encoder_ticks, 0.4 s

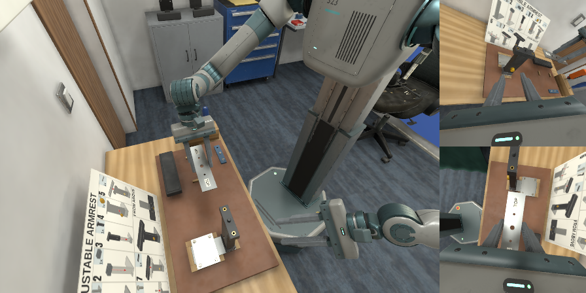R joints 41 20 -43 102 -125 100 -20, 589 -62 229, 5 31 -95, 96 -27 -4, 49. L joints 36 72 -77 122 21 -15 -97, 514 255 212, 57 -58 -58, -22 -79 57, 43. Torso joints 907. Base. Camera 782 344 809, -37 -56 -74, -83 56 -1
2514,2280,1562,3205,620,3189,1817,49,2453,2868,1174,3435,2286,1877,939,43,907,0,0,2048

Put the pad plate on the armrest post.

2611,2160,1476,3112,612,3173,1900,39,2443,2869,1185,3441,2277,1870,950,43,907,0,0,2048
